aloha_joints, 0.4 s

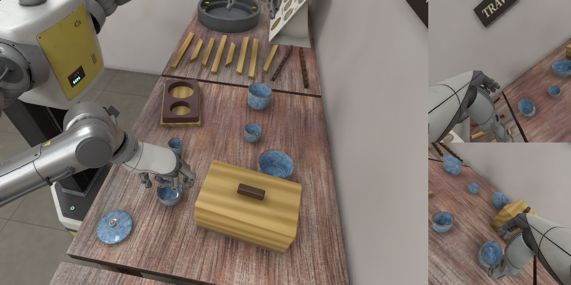R joints 39 90 -27 122 -102 64 -145, 516 -317 71, 2 1 -100, 98 22 2, 72, tips 11 7 134, 25 95 135, 6 95 135, -11 43 71. L joints 99 59 -58 113 80 -96 74, 628 129 306, 0 0 -100, -100 0 0, 104, tips 9 10 133, 25 -112 135, 6 -113 135, -11 -113 131. Torso joints 572. Camera 682 -624 608, -12 64 -76, 98 22 3
[1.735, 1.027, -1.008, 1.966, 1.404, -1.683, 1.295, 1.00, 0.009, 0.010, 0.133, 0.025, -0.112, 0.135, 0.006, -0.113, 0.135, -0.011, -0.113, 0.131, 0.685, 1.566, -0.471, 2.128, -1.788, 1.116, -2.535, 0.69, 0.011, 0.007, 0.134, 0.025, 0.095, 0.135, 0.006, 0.095, 0.135, -0.011, 0.043, 0.071, 0.572]

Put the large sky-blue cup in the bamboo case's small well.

[1.735, 1.027, -1.008, 1.965, 1.405, -1.683, 1.295, 1.00, 0.009, 0.010, 0.133, 0.025, -0.112, 0.135, 0.006, -0.113, 0.135, -0.011, -0.113, 0.131, 0.689, 1.560, -0.474, 2.122, -1.798, 1.119, -2.530, 0.70, 0.011, 0.007, 0.134, 0.025, 0.095, 0.135, 0.006, 0.095, 0.136, -0.011, 0.043, 0.071, 0.572]
